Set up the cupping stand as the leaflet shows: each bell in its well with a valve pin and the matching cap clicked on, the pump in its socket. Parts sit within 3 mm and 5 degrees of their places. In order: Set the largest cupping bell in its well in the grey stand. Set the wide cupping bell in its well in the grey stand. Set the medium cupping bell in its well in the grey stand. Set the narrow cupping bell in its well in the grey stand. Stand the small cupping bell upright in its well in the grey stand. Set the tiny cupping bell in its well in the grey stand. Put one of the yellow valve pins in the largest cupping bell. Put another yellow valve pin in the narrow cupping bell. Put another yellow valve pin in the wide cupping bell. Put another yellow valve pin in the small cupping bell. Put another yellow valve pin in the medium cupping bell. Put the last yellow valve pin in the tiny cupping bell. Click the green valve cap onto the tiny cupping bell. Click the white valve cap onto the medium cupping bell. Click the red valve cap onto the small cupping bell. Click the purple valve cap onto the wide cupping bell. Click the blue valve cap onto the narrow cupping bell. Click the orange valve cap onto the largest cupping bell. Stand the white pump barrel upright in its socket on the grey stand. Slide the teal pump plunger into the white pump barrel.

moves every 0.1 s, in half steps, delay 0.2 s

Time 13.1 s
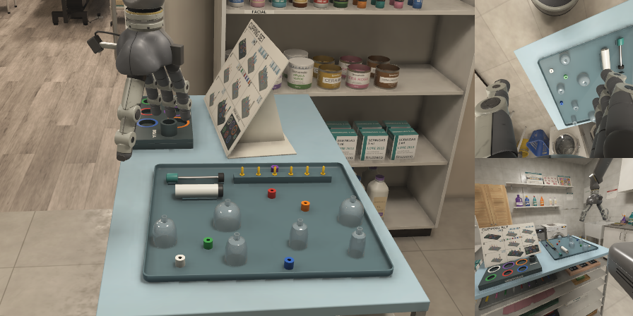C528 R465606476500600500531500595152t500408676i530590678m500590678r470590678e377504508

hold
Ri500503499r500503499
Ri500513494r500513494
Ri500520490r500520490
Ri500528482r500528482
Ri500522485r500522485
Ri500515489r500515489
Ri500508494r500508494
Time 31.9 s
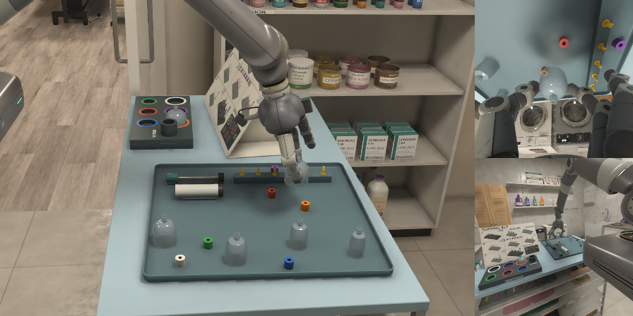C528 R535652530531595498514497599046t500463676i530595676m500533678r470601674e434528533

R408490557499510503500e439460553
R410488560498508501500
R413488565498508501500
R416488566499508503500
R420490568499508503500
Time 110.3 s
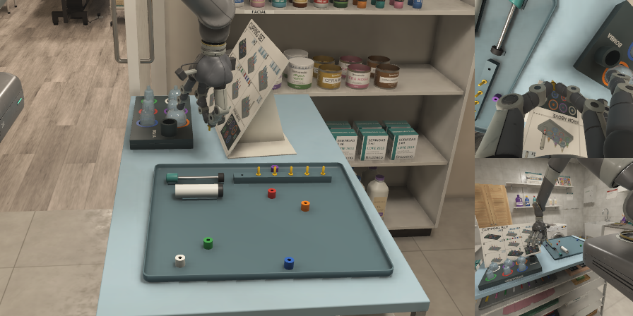C528 R485648587496600507444491582001t500487675i530598675m500511677r470595676e419517547

R442484584e467494538
R444486583
R447490584
R451498576
R465512553
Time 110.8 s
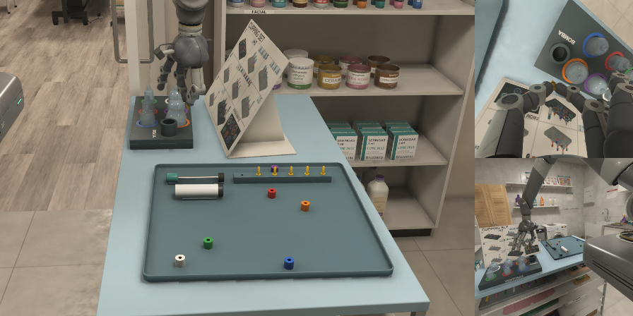C528 R469643610495600507444491582001t500487675i530598676m500511677r470595676e410515557

R479522530
R491516513501498502500
hold
hold
hold
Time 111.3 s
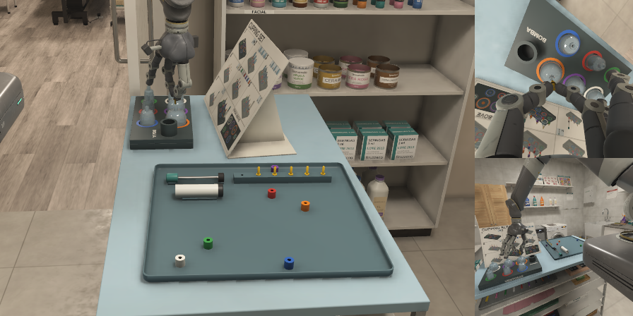C528 R461646623495600507443491582001t500487675i530598676m500511677r470595676e408518564

R501506497
R501510497
R501512497
R500512500
R500508500
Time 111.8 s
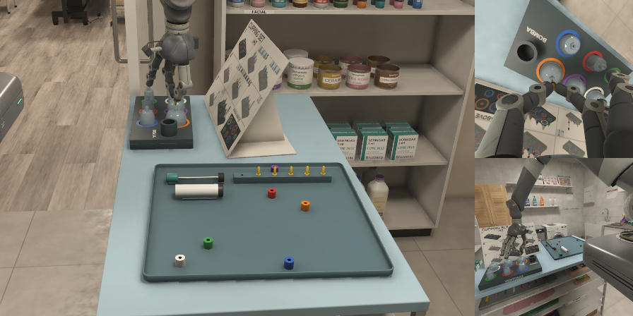C528 R461647623495600507443491582001t500487675i530598676m500511677r470595676e408518563

hold
hold
hold
hold
R500506500
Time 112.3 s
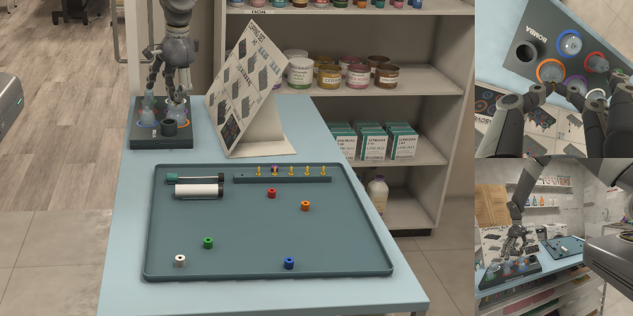C528 R461649623495600507443491582001t500487675i530598676m500511677r470595676e409519564

R500512500
R500512500
R500508500
R499504498
hold
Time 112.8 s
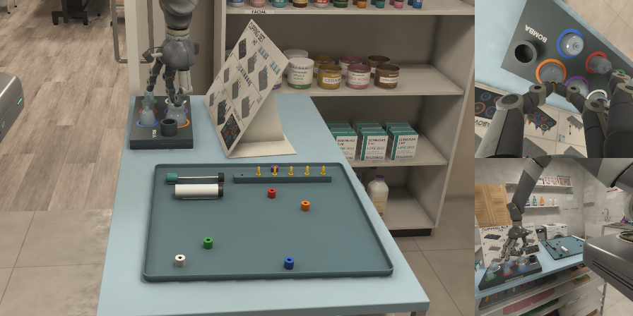C528 R461651623495600507443491582001t500487675i530598676m500511677r470595676e410520564

hold
R500502500
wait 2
R500500500t500504499m500494498
R500498500t500499500m500499500
R500498500t500498500m500501500
R500494500t500497500m500503500
R501480497t500497500m500504500
R506464491t500492500i500508496m500509500r500508496
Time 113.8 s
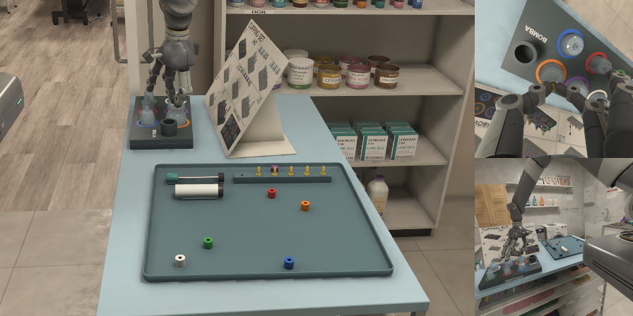C528 R461651623495600507443491582003t500485676i530598676m500512678r470595676e410520564

R526460469500498500500t500491500i500516491m500509500r500519490
R545468445500494500500i500516490r500520488
R559484429500494500500i500512492m500504500r500518488e517494468
R562500422500494500500i500506495r500513490e524502470
R562510422500494500500i500506495r500509493e531510471
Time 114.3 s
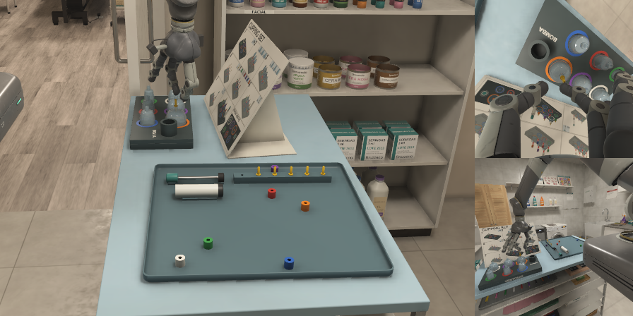C528 R467643616495600507441491580021t500477676i530611668m500521678r470610668e410516559

R562514422500494500500t500499500i500505496r500506495
R561516421498494501500i500506495
R561516421500494500500
R562518422499496498500i500505496
R564518421499496498500i500505496
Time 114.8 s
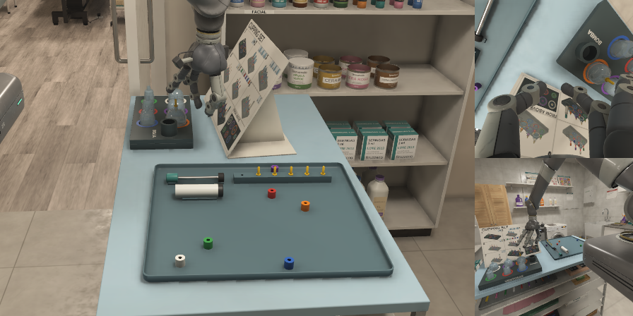C528 R484645595494600507437491577025t500475676i530615665m500523678r470624658e418519550

R562516422500494500500i500505496
R562516422500494500500i500505496
R564518421499494498500i500505495
R562520422499494498500i500504496e535532473
R558522427500494500500i500504496e535536473
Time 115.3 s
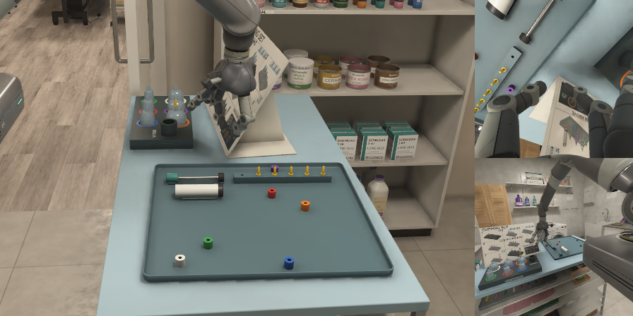C528 R501650573494600507432491573025t500475676i530621661m500523678r470624657e429525541

R552524433500496500500e534538471
R540526448501496497500e526532478
R524524468
R510514486
hold
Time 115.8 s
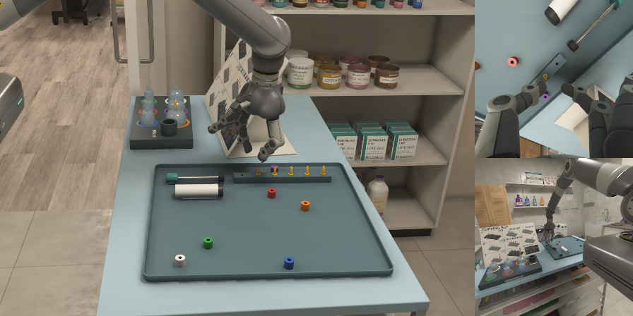C528 R516656554493600506429491569025t500475676i530621660m500523678r470624657e439535533

hold
hold
R501512502t500505500i500504497m500496500
R501524502498500501500
R501528502m500496500
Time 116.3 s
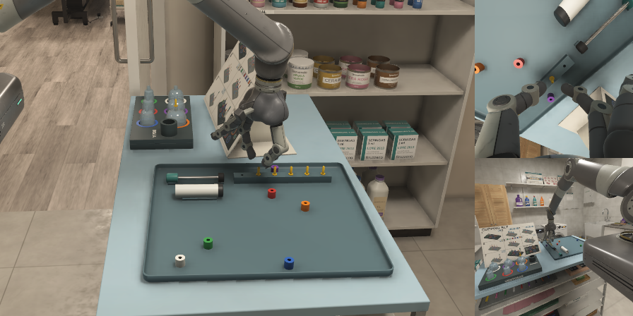C528 R518658553494600506428491569025t500475676i530621660m500523678r470624657e440537532

R500524500t500505500m500496500
R499518498t500505500m500496500
R499512498m500496500
R500506500t500505500m500495500
Rt500505500m500495500
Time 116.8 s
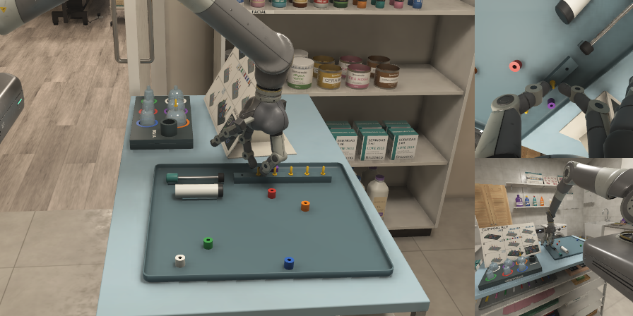C528 R518665553494600506428491569013t500481676i530625657m500518678r470624657e442541533

Rt500505500m500495500
Rt500505500m500495500
Rt500501499m500498499
Rt500504498i500496503m500493497r500497503
Rt500507496i500493506m500488494r500493506
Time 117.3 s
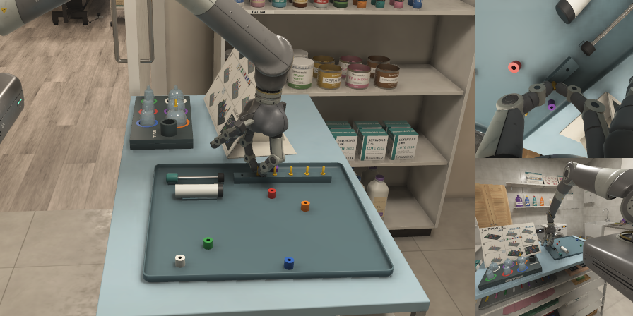C528 R518665553494600506428491569003t500486676i530625657m500513679r470624657e442541533

Ri500493506m500487494
Rt500508497i500492506r500492506
R500494500i500492506r500492506
R500488500i500492506r500492506
R500480500i500492505r500492505
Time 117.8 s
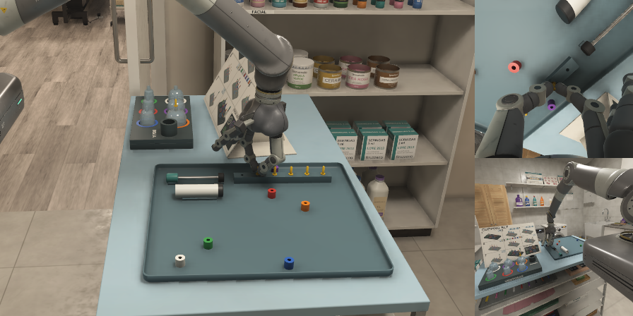C528 R518665553494600506428491569001t500487675i530617663m500511677r470617663e442541533

R497474502i500492505r500492505
R486466511i500492505r500492505
R471460526i500492505r500492505
R449464547
R430470564
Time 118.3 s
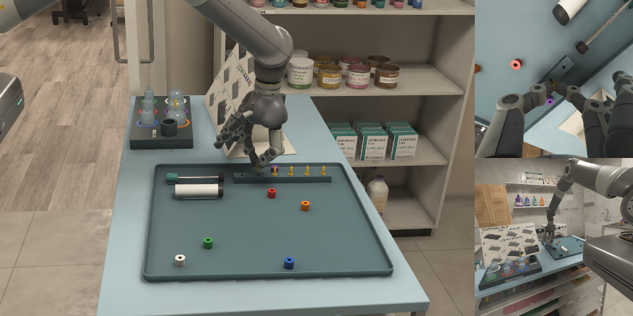C528 R517659554494600506428491569001t500487675i530605671m500511677r470606671e440537533

R421476570
R420480572
R420482572501498502500
R420484572
R421484570e455468534
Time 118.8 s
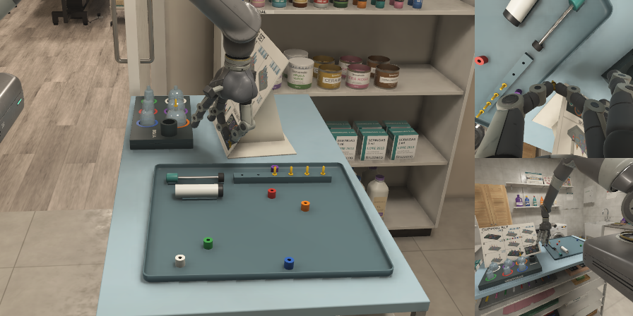C528 R500652568494600506428492569001t500487675i530600675m500511677r470600675e428523539

R421484570
R420484572
R419484571
R419484571
R420484572
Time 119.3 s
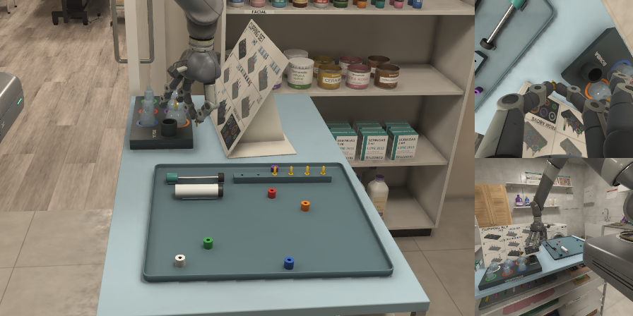C528 R476647590494600506428491569001t500487675i530599675m500511677r470600675e415514547

R420484572
R422486571
R423494569
R427502564
R448512548
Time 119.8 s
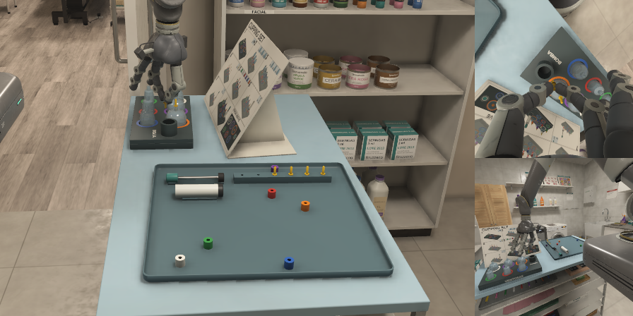C528 R456643608494600506428491569001t500487675i530599675m500511677r470600675e404510554

R470522527
R489516509
R497506502
hold
hold
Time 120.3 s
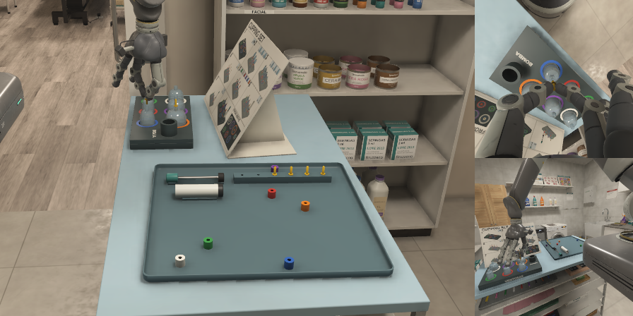C528 R441646621494600506428492569001t500487675i530599675m500511677r470600675e400511560

R502498499498500504500
R503498501494500506500
R503498501491500508500e506514520
R501498502488500510500
R501498502489500509500
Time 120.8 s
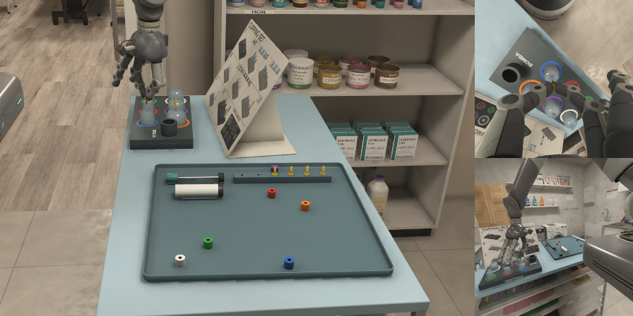C528 R441646621491600504428491569001t500487675i530599675m500511677r470600675e401512560

R503498501493500507500
R502498499496500505500
hold
hold
hold
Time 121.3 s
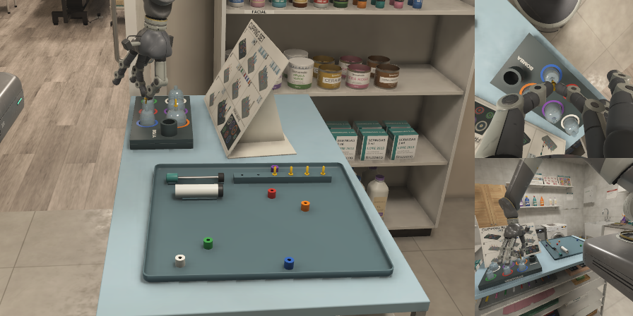C528 R442645621484599496429491570001t500487675i530599675m500511677r470600675e403515564

R500504500
R500510500
R500514500
R499514498
hold
hold
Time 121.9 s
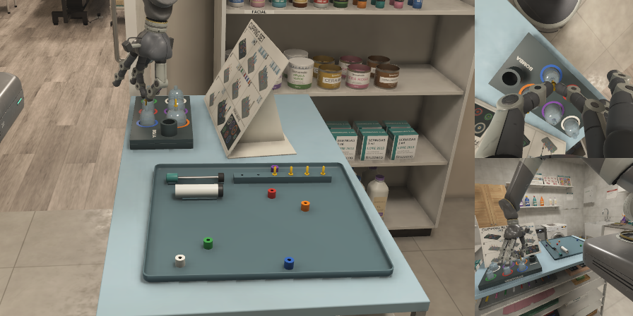C528 R442647621484599496429491570001t500487675i530599675m500511677r470600675e404516565

R500508500
R500514500
R499516498
R499516498
R500510500
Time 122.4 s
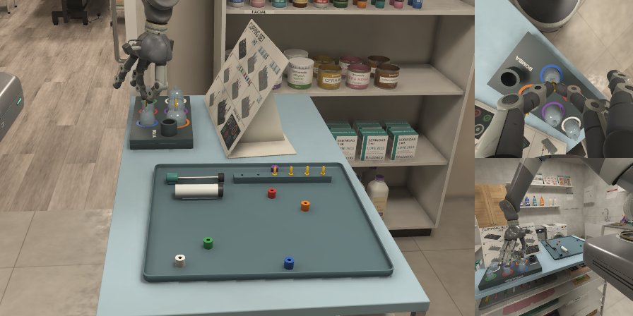C528 R442648621484599496429491570000t500488675i530599675m500511677r470600675e405517566

hold
hold
R499500498
R500494500
R502496503
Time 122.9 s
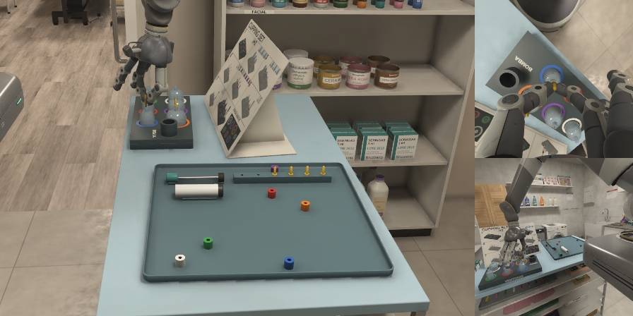C528 R442650621484599496429491570000t500488675i530599675m500511677r470600675e405517566

R503496505t500504498i500499500m500493498r500499500
R501500502t500502499i500501499m500496499r500501499
R500504500i500502498r500502498
R500506500i500503498r500503498
R500508500i500504498r500503498
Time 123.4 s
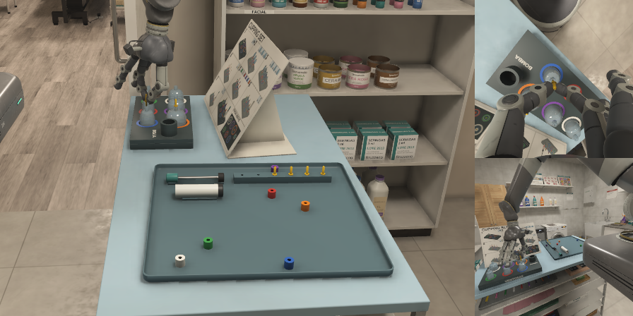C528 R442649622484599496429491570000t500488675i530599675m500511677r470599675e405517566

hold
Ri500503498r500503498
hold
hold
R500506500
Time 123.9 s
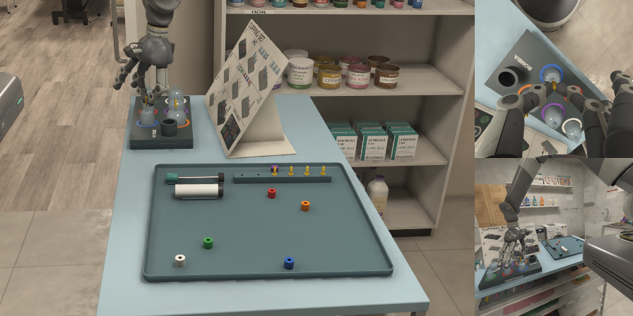C528 R442650622484599496429491570001t500487675i530604672m500511677r470603672e406518566

R500512500
R500512500
R500508500
hold
hold
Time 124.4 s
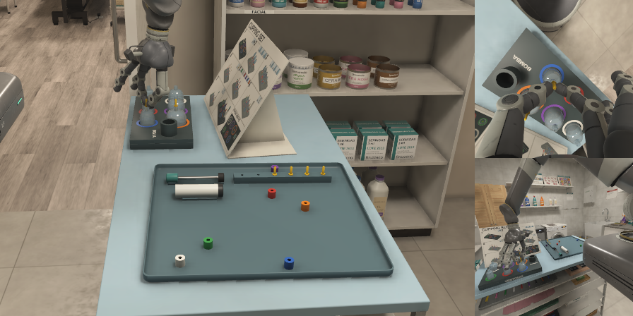C528 R442653622484599496429491570001t500487675i530604671m500511677r470604671e406519567

R500498500m500497499
Rt500501500m500499500
R500496500t500499500m500501500
R501492497t500498500m500502500
R500478496t500496500m500503500
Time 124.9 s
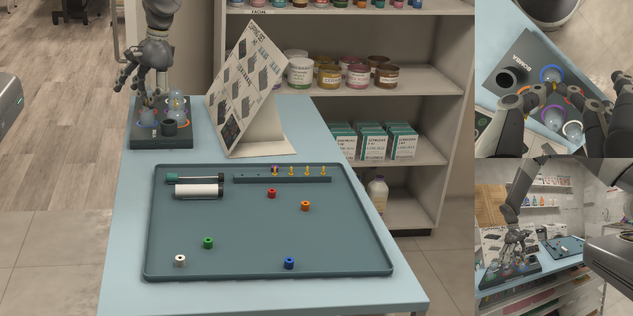C528 R442653622484599496429491570001t500487675i530604671m500512678r470604671e407519567

R501462487t500495500m500504500
R513448465t500490500i500510494m500509500r500510494
R530442443500502500500t500491500i500513491m500508500r500513492
R544452424499510498500i500514491r500514491
R551466417499518498500i500511492m500503500r500511491
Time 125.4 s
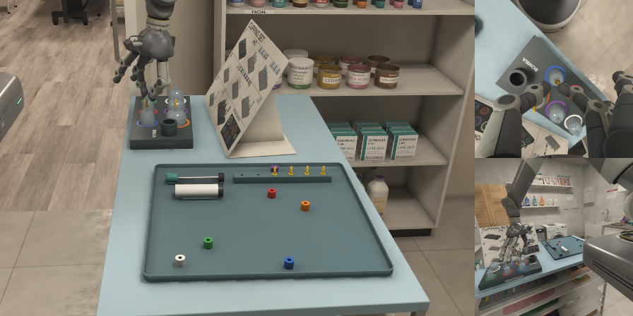C528 R444643617484599496429491570015t500480675i530609669m500518678r470609669e404514562

R556476417499526498500t500498500i500508494r500508494
R559482415501534497500m500501500e498486468
R560486416500536496500i500503497r500503497
R561490418500536496500
R567494419500536496500r500501499
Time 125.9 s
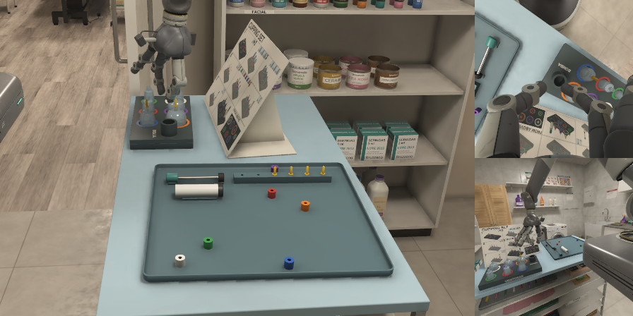C528 R459635594486599500447492584024t500475676i530624658m500523678r470624658e403508550

R567500419500536496500i500504497
R569504422500536496500
R572508428500534496500i500503497
R574514431500536496500
R576520433501536494500
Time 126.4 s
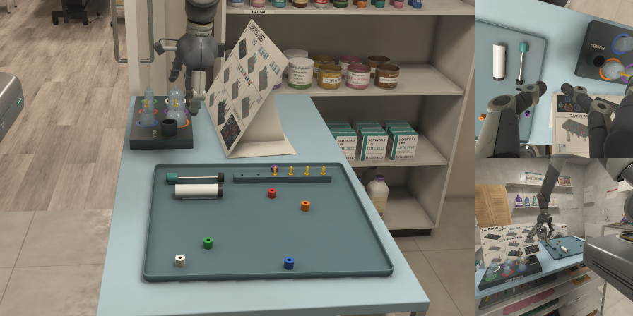C528 R476634574490599504475494597025t500475676i530624658m500523678r470625657e408508543

R577522434501534494500
R579524438501536494500
R581526441501536494500
R581528445501534494500e547544499
R584532460501536494500e548552505
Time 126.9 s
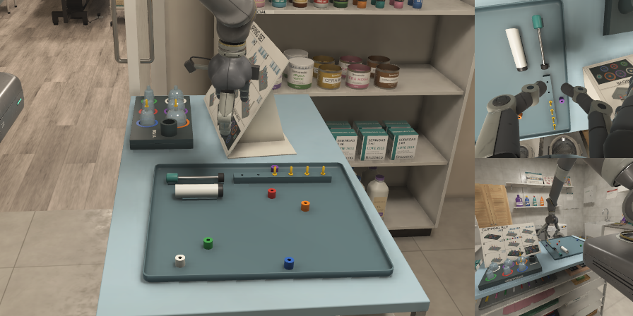C528 R500640554496600507513493599025t500475676i530625657m500523678r470625657e420515539

R584538482500536493500
R576550508498534494500
R563558528501530494500
R544550536501518494500
R529536527500506496500
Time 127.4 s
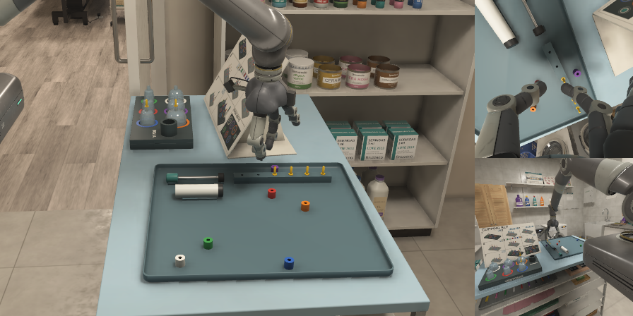C528 R522652549502600508545492589025t500475676i530625657m500523678r470625657e434531541

R514518515
hold
hold
R499498503
R499502503t500503500m500496500
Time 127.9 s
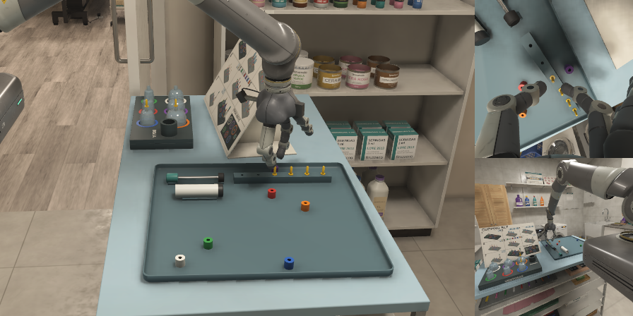C528 R528658553505600507550491586025t500475676i530625657m500523678r470625657e439541544

R499512503t500504500m500495500
R499522503
R500526500t500504500m500495500
R500524500t500504500m500495500
R500518500t500504500m500495500
